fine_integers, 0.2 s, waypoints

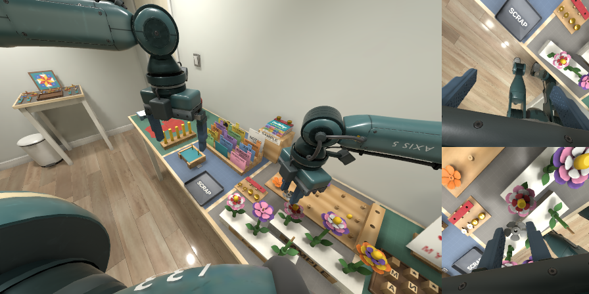R 397 -66 205, 1 -1 -100, -84 -55 0, 32. L 353 222 341, 0 0 -100, 0 -100 0, 110. Base. Camera 110 29 551, 74 27 -62, 34 -94 0
39728,-6628,20473,27625,-14885,157,3233,35304,22195,34084,-31413,-29,-11,11000,0,0,0

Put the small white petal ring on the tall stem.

36298,-3656,21830,27367,-15287,0,3125,35293,22208,34033,-31417,-30,-12,11000,5,16,3
